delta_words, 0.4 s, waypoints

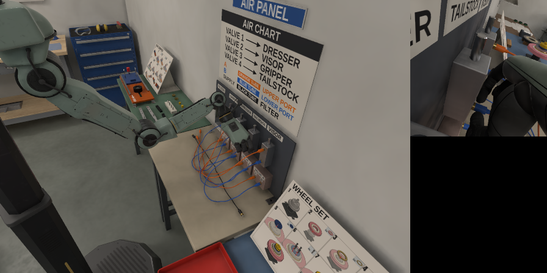R 192 729 869, 32 95 4, 37 -8 -92, 8, tips 22 37 129, 26 74 131, 8 54 78, -14 51 70. Base. Camera 889, 0 60 80, 100 -1 0

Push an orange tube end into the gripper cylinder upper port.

R left 2 up 2 near 2 tipaway 0 open 1t500500500i498502501m500499510r500497510 B500500500
